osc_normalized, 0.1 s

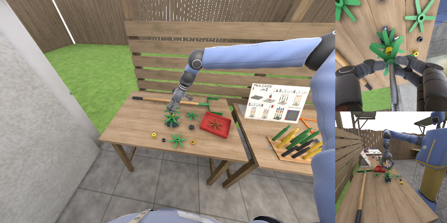R 721 -20 168, 2 32 -95, -92 38 11, 18, tips 0 -24 158, 15 18 160, -15 15 161. Base. Head 1 43. Camera 140 -3 689, 73 2 -69, 2 -100 0

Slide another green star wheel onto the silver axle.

[-0.004, 0.000, -0.026, 0.000, 0.000, 0.000, 0.96, 0.000, 0.000, 0.000, 0.000, 0.000, 0.000, 0.000, 0.000, 0.000, 0.000, 0.000, 0.000, 0.000, 0.000]
